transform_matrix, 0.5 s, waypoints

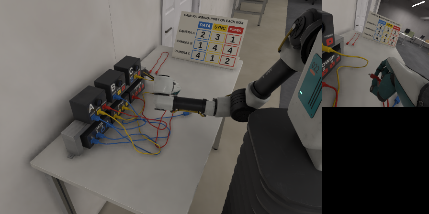R 430 -492 69, 20 -32 -93, -48 -86 19, 2, tips 18 34 106, 18 57 108, 7 45 62, -10 43 56, -22 42 51. Base. Camera 356 435 722, 8 -78 -62, -99 -11 1
matrix: 0.854 -0.479 0.201 0.430 -0.406 -0.857 -0.317 -0.492 0.325 0.189 -0.927 0.069; gripper: 0.002; thumb: 0.018 0.034 0.106; index: 0.018 0.057 0.108; middle: 0.007 0.045 0.062; ring: -0.010 0.043 0.056; little: -0.022 0.042 0.051
base: 0.000 0.000 0.000

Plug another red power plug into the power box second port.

matrix: 0.968 -0.095 0.231 0.438 -0.047 -0.978 -0.204 -0.503 0.245 0.187 -0.951 0.069; gripper: 0.000; thumb: 0.018 0.038 0.104; index: 0.020 0.051 0.105; little: -0.021 0.041 0.052
